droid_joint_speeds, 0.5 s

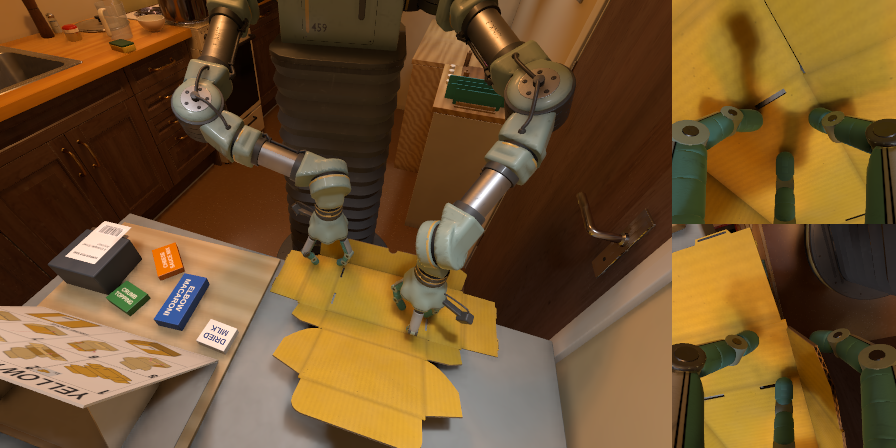R joints 62 7 -101 84 88 -88 -17, 416 30 24, 0 0 -100, -59 80 0, 52, tips 0 -34 146, 29 17 147, -29 17 147. L joints 75 28 -120 67 -104 58 16, 546 240 15, 1 0 -100, 98 -19 1, 45, tips 0 33 144, 26 -15 144, -26 -14 144. Torso joints 484. Base. Camera 907 101 649, -69 -8 -72, -14 99 3

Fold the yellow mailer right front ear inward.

[0.03, -0.04, 0.11, -0.19, 0.04, 0.07, -0.84, 0.64, 0.000, 0.000, 0.000, 0.000, 0.000, 0.000, 0.000, 0.000, 0.000, 0.00, 0.00, 0.00, 0.00, 0.00, 0.00, 0.00, 0.59, 0.000, 0.000, 0.000, 0.000, 0.000, 0.000, 0.000, 0.000, 0.000, 0.000, 0.000, 0.000, 0.000]
